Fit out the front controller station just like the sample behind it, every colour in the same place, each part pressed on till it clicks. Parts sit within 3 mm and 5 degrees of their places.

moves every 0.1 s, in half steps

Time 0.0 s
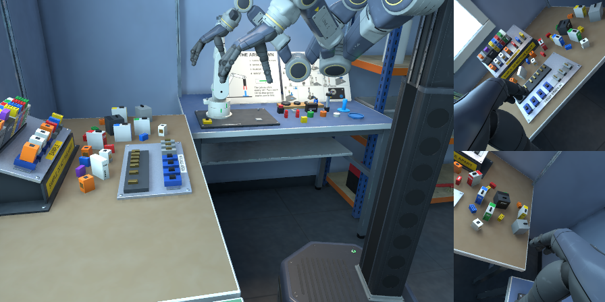C524 R485553565500600500400500507096t515488623i521606624m504606625r487607622l472604602e567555566 L513546466500600500600500493096t515512623i521394624m504394625r487393622l472396602e581537507

R502498498 L502500498
B503499503
B509498512
B518496524
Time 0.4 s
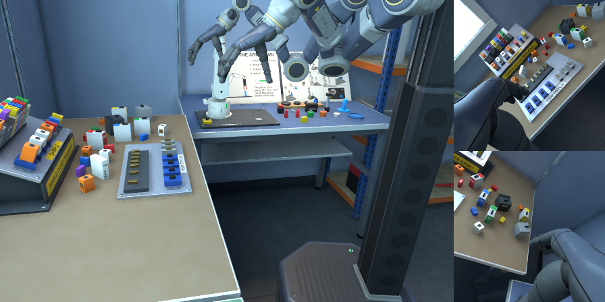C524 R482553563500600500400500504096t515488623i521606624m504606625r487607622l472604602e564555566 L512546464500600500600500496096t515512623i521394624m504394625r487393622l472396602e580538507

B527494536
B536493546
B542493554
L498500498 B547492561
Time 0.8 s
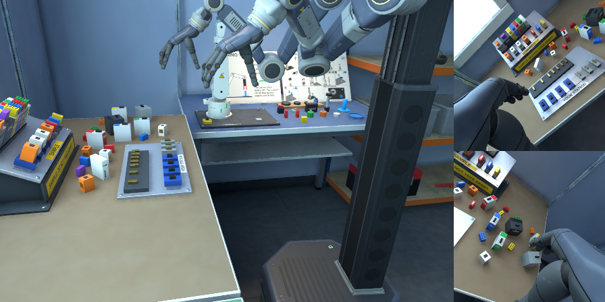C524 R457554545500600500401500489096t515488623i521606624m504606625r487607622l472604602e541555561 L501546452500600500599500511096t515512623i521394624m504394625r487393622l472396602e564538504

B551491566
B554491569
B554491570
B553491570
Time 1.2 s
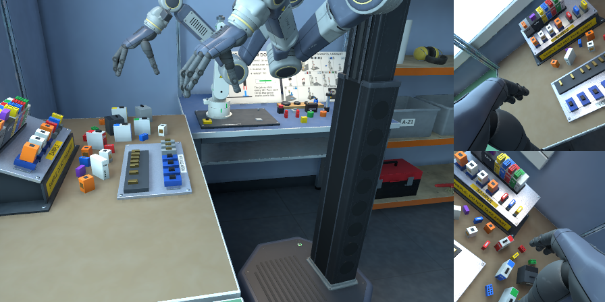C524 R427554513500600500405500468096t515488623i521606624m504606625r487607622l472604602e507555547 L490546432500600500595500532096t515512623i521394624m504394625r487393622l472396602e541537496

B551491567
B547491561
B541492553
B535494545
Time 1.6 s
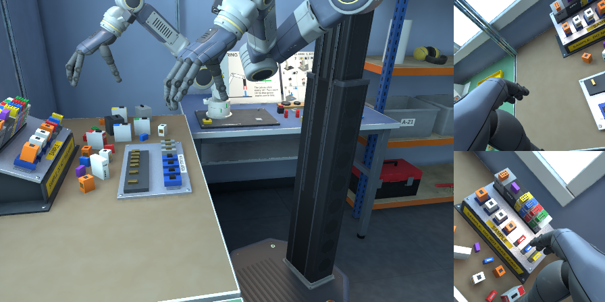C524 R410554484501600500412501453096t515488623i521606624m504606625r487607622l472604602e479555528 L485546415500600500588500547096t515512623i521394624m504394625r487393622l472396602e523537485

B527495535
B518496524
B509498512
hold
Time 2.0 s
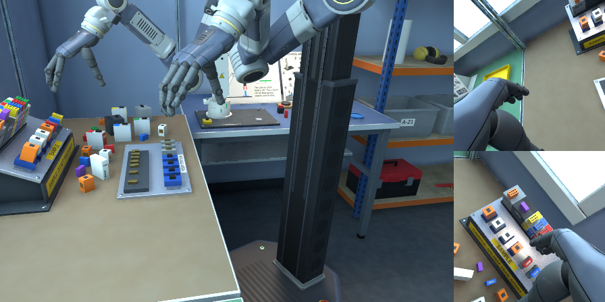C524 R403554469501600500416501446096t515488623i521606624m504606625r487607622l472604602e469555519 L484546406500600500584500554096t515512623i521394624m504394625r487393622l472396602e516537480

hold
hold
hold
hold
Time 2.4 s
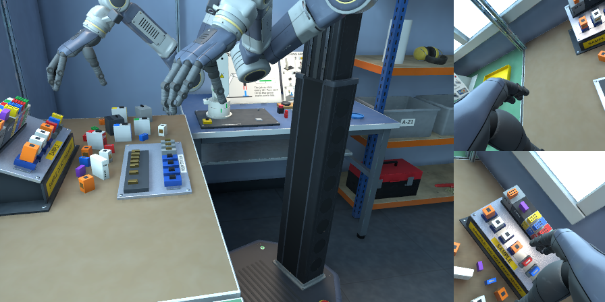C524 R404553470500600500416500446096t515488623i521606624m504606625r487607622l472604602e469555519 L485546406500600500584500554096t515512623i521394624m504394625r487393622l472396602e516537480

hold
hold
hold
hold
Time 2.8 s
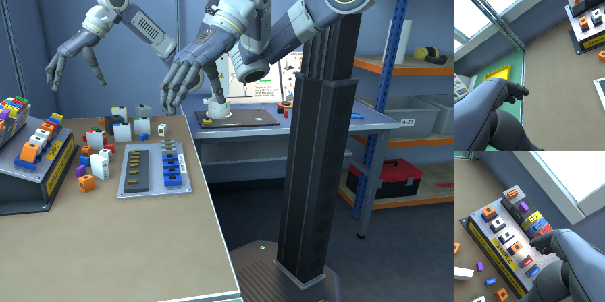C524 R404553470500600500416500446096t515488623i521606624m504606625r487607622l472604602e469555519 L484546406500600500584500554096t515512623i521394624m504394625r487393622l472396602e516537480

Ri499500500m500491500r500498500
Ri497500500m500470494r500475500l501490505
Ri495500500m501447474r501445484l504460505
Ri495500500m502449453r502441459l507438483
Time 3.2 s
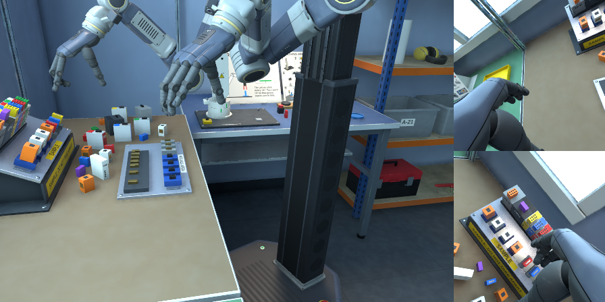C524 R404553470500600500416500446080t515488623i517605624m505562610r488564614l474577610e469555519 L484546406500600500584500554096t515512623i521394624m504394625r487393622l472396602e516537480

Rm502470457r502462446l506448457
Rr501488462l503476456
Rr501499484l500498474
Rm500500498l500500493
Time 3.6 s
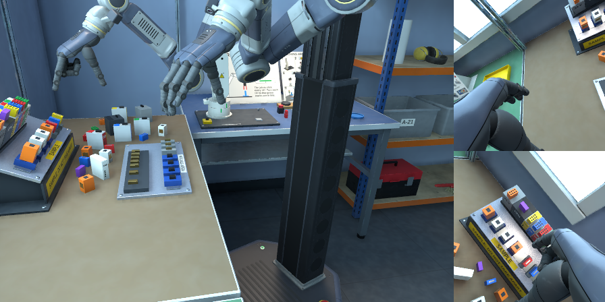C524 R404553470500600500416500446072t515488623i515605624m506543575r490540567l478539562e469555519 L484546406500600500584500554096t515512623i521394624m504394625r487393622l472396602e516537480

R501496499t500503501i500492502r500500499l500501496 L504500498
R504484496500508500500t500511502i500483502r500500499 L522508493494506497500
R510472493500518500500t500511501i500484501 L545520487487514493500
R514476488500526500500t500512500i500490500 L560528482483520489500
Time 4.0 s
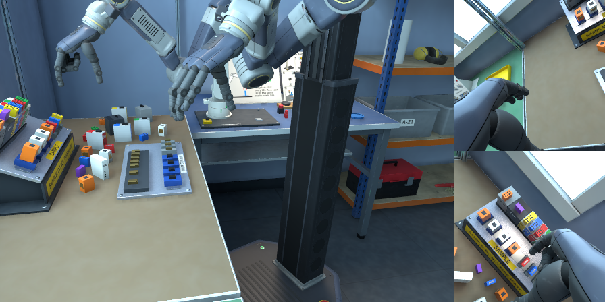C524 R405550469500600500411500455053t515498625i515589626m506544574r490540566l478539560e468554517 L491549404504600493588500547096t515512623i521394624m504394625r487393622l472396602e518541478

R515486484501532501500t500510500l501500500 L568530479480522490500
R516494482501536501500t500506501i500492500m500500499r500500499 L573532480480524492500
R516498482499536501500t500502500i500499500m501500500r500500499 L573532480480524492500e557548485
R515500484500534500500t500506500i500495500m500500499 L573532480477522493500e566542493
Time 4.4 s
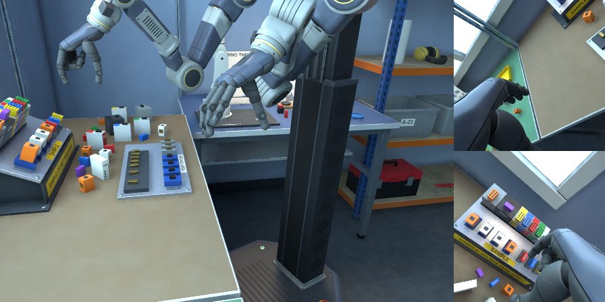C524 R408549465500600499402500480043t515506625i515584626m507544574r490540566l479539560e469553513 L506556399507597476595500531096t515512623i521394624m504394625r487393622l472396602e530552474

R514500485500534500500t500516499i501488499m500500497r500500497l500500497 L570532480477522493500e571534500
R514498485500534500500t500500499i500503500m499500500r500500501l500499500 L562528483480520495500e556518507
R515498484500534500500l500500501 L550522486484516496500
R515500484501536501500m500500502r500500502 L531512493491508498500
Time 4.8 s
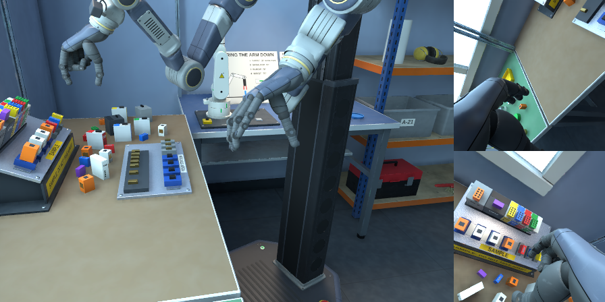C524 R411549461500600499400500507041t515509624i515585626m506544574r490540566l479539560e469552507 L518561395506592462599500517096t515512623i521394624m504394625r487393622l472396602e542557477

R514504485500536500500 L511504497
R514510485500534500500
R514516485500534500500
R514524485500534500500
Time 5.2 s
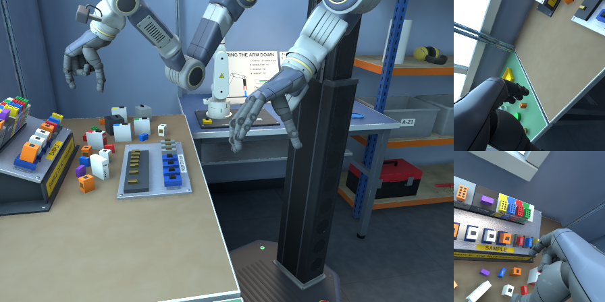C524 R413552458500600499406500533043t515507624i515587626m506544574r490540566l479539560e470550502 L519562394506592461599500517096t515512623i521394624m504394625r487393622l472396602e542557477

R514536485500534500500
R514550485500532500500
R514560488500528500500
R510566493500522500500
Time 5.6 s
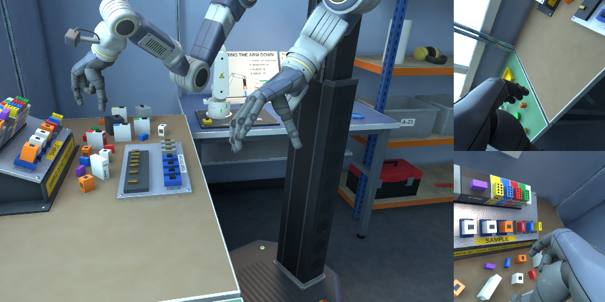C524 R416564454500600500416500554043t515507624i515587626m506544574r490540566l479539560e474550499 L519562394507592462599500517096t515512623i521394624m504394625r487393622l472396602e542557477

R505566494500516500500
R504566496500512500500
R506566497500508500500
R504564498500506500500
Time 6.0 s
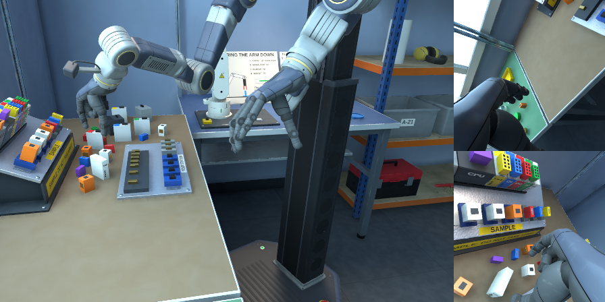C524 R416579453500600500421500561043t515507624i515587626m506544574r490540566l479539560e478553500 L519562394507592462599500517096t515512623i521394624m504394625r487393622l472396602e542557477

R503564500500504500500
R503558500
R501550501
R501530501
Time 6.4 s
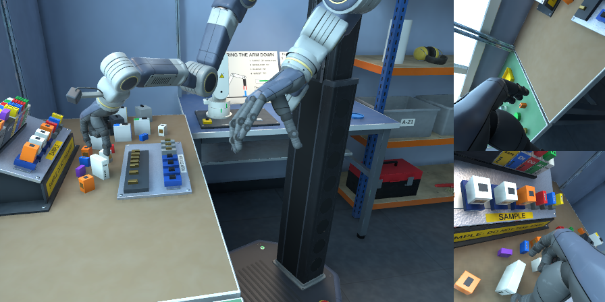C524 R416591453500600500422500562043t515507624i515587626m506544574r490540566l479539560e480555501 L519562394506592462599500517096t515512623i521394624m504394625r487393622l472396602e542557477

hold
hold
hold
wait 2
L503500503
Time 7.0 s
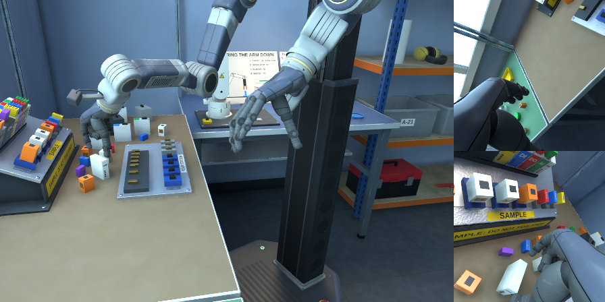C524 R416592453500600500422500562043t515507624i515587626m506544574r490540566l479539560e480555501 L519562394507592462599500517096t515512623i521394624m504394625r487393622l472396602e542557477

R503498503
L503498503
hold
R501498501
hold
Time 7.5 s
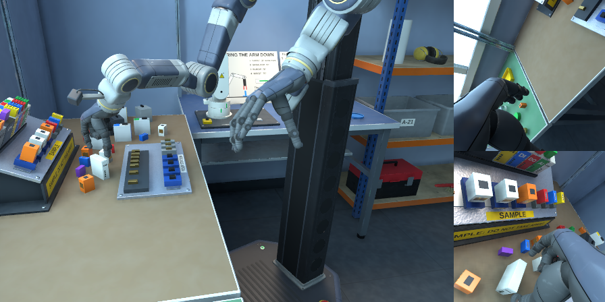C524 R417592453500600500422500562043t515507624i515587626m506544574r490540566l479539560e480555502 L519562394506592462599500517096t515512623i521394624m504394625r487393622l472396602e542556477

R501508501
R500528500
R500542500t500507501i500496500
R500544500
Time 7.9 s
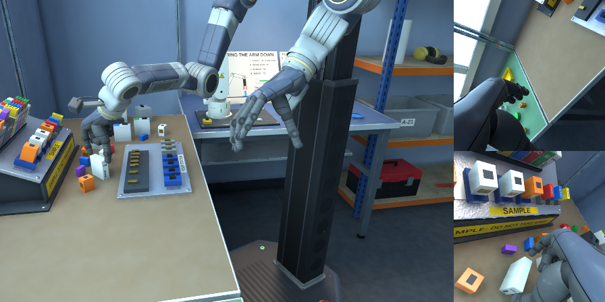C524 R416597453500600500422500562042t515508624i515586626m506544574r490540566l479539560e481555502 L519562394506592462599500517096t515512623i521394624m504394625r487393622l472396602e542556477

R501534501i500496500
R501514501t500503500i500496500
Ri500495500
Rt500502500i500495500
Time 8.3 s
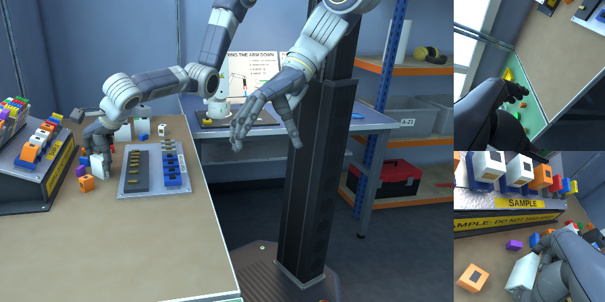C524 R416602453500600500422500562034t515514625i515581626m506544574r490540566l479539560e481556502 L519562394507592462599500517096t515512623i521394624m504394625r487393622l472396602e542556477

R501498501t500503500
Rt501518497i502483497m500500498r500500498l500500498
R501484501t502532492i503470492m500500497r500500497
R504456504500498500500t503537489i504465489m500500497r500500497l501500497
